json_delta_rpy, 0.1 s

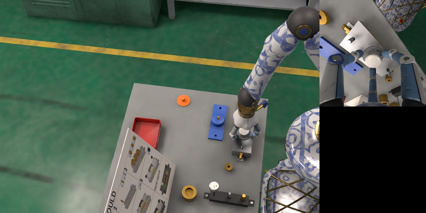R 381 -18 58, -1 0 -100, -28 96 0, 51, tips 0 -34 146, 29 16 146, -29 17 146. Base. Camera 417 793 1558, 17 -50 -85, -98 -19 -9

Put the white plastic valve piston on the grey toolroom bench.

{"arm": {"grip": 0.30}}
